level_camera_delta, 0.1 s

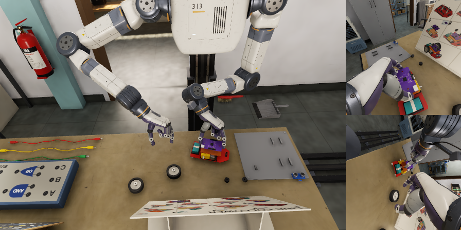R -86 664 533, 3 88 -48, 99 5 15, 39, tips 15 10 124, 15 84 126, 6 44 74, -10 40 66, -21 39 59. L 116 702 541, -14 87 -47, -96 0 28, 54, tips 15 0 125, 15 -94 126, 6 -45 63, -10 -43 56, -22 -42 51. Base. Camera 771, -5 70 72, 100 7 0

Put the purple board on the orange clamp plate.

R500500500500500500501t500500500i500501500m500500500r500500499l499500499 L500505500501500500485t501485501i501515501m500500500r499500500l500500500 B500500500
